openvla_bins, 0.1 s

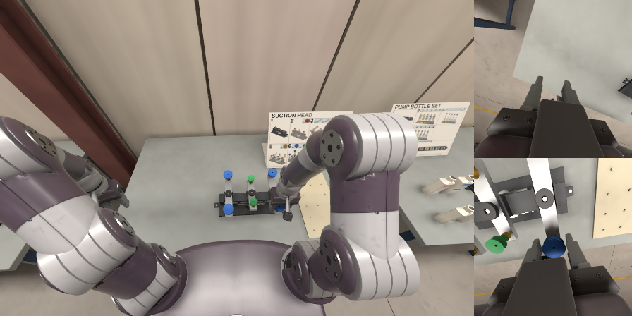R 166 193 680, 0 63 78, 100 -3 3, 50. L -430 172 627, 0 63 78, 94 -27 21, 40. Base. Camera 786, 0 -63 -78

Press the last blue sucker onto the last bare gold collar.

128 127 127 128 128 128 151 128 128 128 128 128 128 109 128 128 128
